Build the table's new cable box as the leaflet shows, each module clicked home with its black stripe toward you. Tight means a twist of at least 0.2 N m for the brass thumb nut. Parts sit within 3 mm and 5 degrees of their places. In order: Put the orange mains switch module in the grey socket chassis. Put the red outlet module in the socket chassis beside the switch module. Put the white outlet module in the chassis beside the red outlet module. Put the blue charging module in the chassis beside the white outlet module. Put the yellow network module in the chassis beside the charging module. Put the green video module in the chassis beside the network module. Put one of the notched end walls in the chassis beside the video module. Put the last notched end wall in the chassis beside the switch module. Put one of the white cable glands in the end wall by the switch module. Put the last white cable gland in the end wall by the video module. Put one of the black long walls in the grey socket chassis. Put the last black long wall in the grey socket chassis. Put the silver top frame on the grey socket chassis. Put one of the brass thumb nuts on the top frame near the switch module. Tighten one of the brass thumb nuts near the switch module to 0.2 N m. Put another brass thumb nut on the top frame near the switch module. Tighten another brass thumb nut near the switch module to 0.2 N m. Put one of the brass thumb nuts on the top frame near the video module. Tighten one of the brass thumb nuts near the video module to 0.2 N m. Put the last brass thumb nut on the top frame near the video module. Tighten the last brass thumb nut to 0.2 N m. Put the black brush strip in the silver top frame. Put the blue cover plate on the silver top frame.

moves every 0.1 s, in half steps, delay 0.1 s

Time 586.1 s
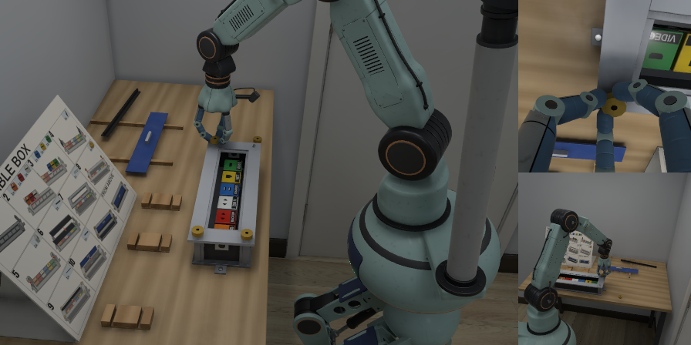C537 R486682533501600499438500421013t500494644i516508645m483510645e540563493

R506498489500616500500i478496488m522492488
R502500488500618500500i477495488m521493489
R501500487500618500500i477496488
R498498489500616500500
R495498490500616500500m522493488
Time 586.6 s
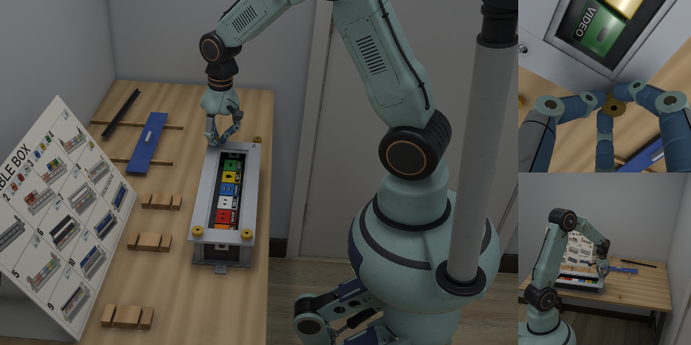C537 R487682530501600500400501509014t500494644i516508645m483510645e541562492

R493498489500618500500
R490498492500618500500
R489500494499616502500t500504498i476496488m521493489
R489500496499618502500
R487498499500616500500
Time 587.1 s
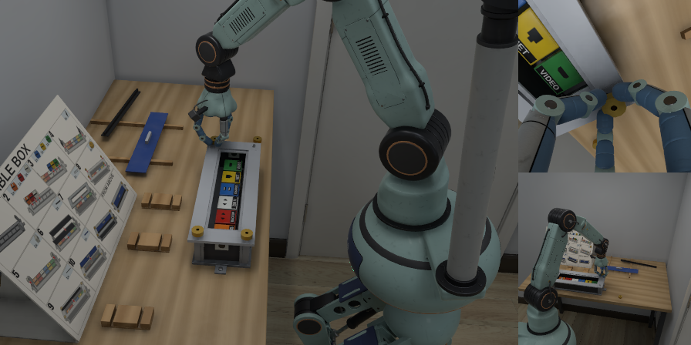C537 R485682528501600500463500593014t500494644i516508645m483510645e540563491

R487498501500616500500i477497488m522493488
R488500504500618500500i476497488
R489500507500618500500
R490498509502618501500i477497488
R494498511502618501500t500503498
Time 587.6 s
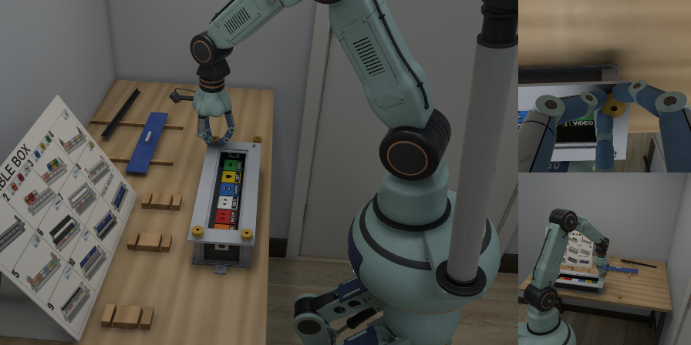C537 R482682529501600500573499568014t500494644i516509645m482510645e538564492

R496500511502618501500i477496488
R499500513500616500500
R502498511500608500500
R502498507502566501500
R501500503502526501500
